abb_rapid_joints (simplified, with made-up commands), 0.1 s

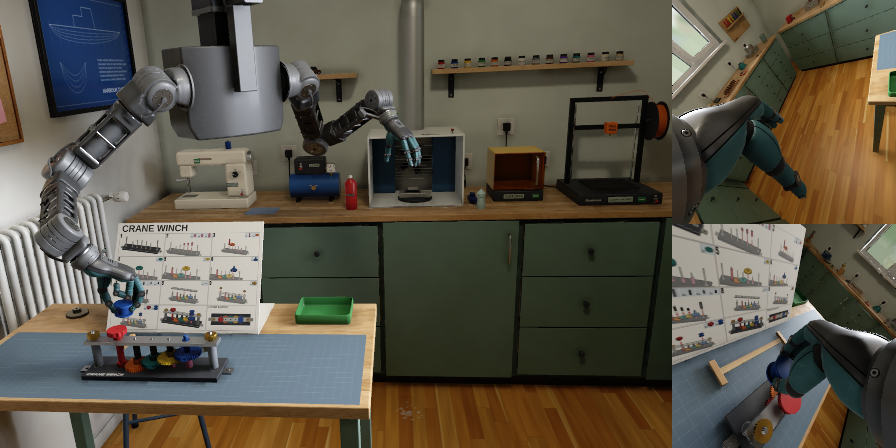R joints -27 47 22 90 88 -79 -93, 312 -502 142, -1 -1 -100, 33 94 -1, 23, tips 15 28 123, 23 66 125, 6 66 125, -11 43 55. L joints -39 28 50 144 55 -81 -1, 303 439 354, 0 0 -100, -100 0 0, 96, tips 15 12 123, 21 -106 124, 4 -106 125, -13 -107 122. Torso joints 570. Base. Camera 1554 -838 660, -75 60 -28, 63 77 -5
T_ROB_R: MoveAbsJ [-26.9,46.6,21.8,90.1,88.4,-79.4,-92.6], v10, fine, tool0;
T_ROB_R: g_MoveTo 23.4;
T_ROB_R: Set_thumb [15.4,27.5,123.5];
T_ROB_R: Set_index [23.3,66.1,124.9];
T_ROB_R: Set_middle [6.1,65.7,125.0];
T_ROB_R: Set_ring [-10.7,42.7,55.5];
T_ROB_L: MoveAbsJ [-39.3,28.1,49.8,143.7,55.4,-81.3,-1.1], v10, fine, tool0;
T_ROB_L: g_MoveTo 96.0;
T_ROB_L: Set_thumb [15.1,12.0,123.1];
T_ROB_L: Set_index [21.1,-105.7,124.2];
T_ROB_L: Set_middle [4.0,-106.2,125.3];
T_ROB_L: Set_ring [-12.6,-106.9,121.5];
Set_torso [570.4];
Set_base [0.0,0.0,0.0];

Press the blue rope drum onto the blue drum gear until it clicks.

T_ROB_R: MoveAbsJ [-16.0,47.9,12.4,87.0,86.9,-79.8,-91.3], v500, fine, tool0;
T_ROB_R: g_MoveTo 8.8;
T_ROB_R: Set_thumb [17.1,44.5,118.9];
T_ROB_R: Set_index [22.7,56.6,122.8];
T_ROB_R: Set_middle [5.9,56.2,121.7];
T_ROB_R: Set_ring [-10.7,42.8,55.4];
T_ROB_L: MoveAbsJ [-39.3,28.1,49.8,143.7,55.5,-81.3,-1.2], v10, fine, tool0;
